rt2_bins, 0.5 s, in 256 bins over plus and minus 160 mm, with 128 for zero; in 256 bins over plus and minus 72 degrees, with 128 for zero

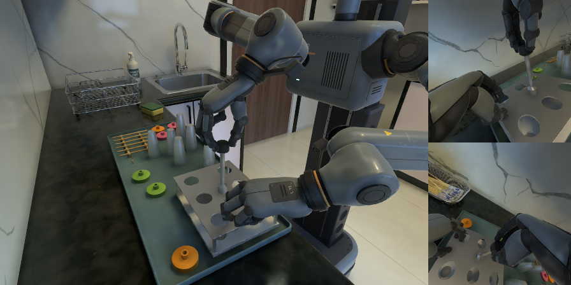R 592 109 190, -1 0 -100, 93 -37 -1, 21, tips 17 28 123, 25 64 125, 6 65 124, -13 42 57. L 614 198 82, 12 -49 -86, -87 36 -33, 22, tips 17 -28 124, 25 -66 125, 6 -67 124, -13 -40 67. Base. Camera 851 463 428, -49 -73 -48, -82 57 -2

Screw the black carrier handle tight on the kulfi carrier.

0 128 128 129 128 127 81 239 128 128 128 128 128 128 128 128 128 128 129 127 128 128 128 128 128 128 181 128 128 128 128 128 128 128 128 128 128 128 128 128 128 128
